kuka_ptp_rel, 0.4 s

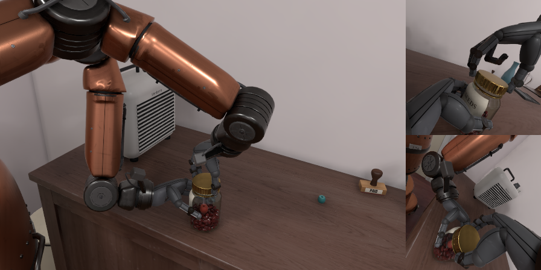R joints -36 82 -68 80 -91 -83 43, 528 -42 111, 1 -1 -100, -8 100 -1, 57, tips 13 5 104, 20 73 105, 6 75 105, -8 34 55. L joints -10 84 -3 107 0 -85 63, 529 -41 50, 60 -75 -27, -78 -62 0, 59, tips 12 -3 104, 17 -74 105, 3 -75 105, -11 -75 102. Torso joints 190. Camera 256 -577 527, 39 80 -46, 91 -42 4

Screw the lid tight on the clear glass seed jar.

R: PTP_REL {A1 0.15, A2 0.05, A3 0.01, A4 -0.23, A5 -0.01, A6 -0.01, A7 0.07}
R: GRIP(50.9)
R: SET_thumb({thumb_x 0.1, thumb_y -1.6, thumb_z 0.0})
R: SET_index({index_x 0.1, index_y 0.7, index_z 0.0})
R: SET_middle({middle_x -1.0, middle_y -0.3, middle_z 0.1})
L: GRIP(43.7)
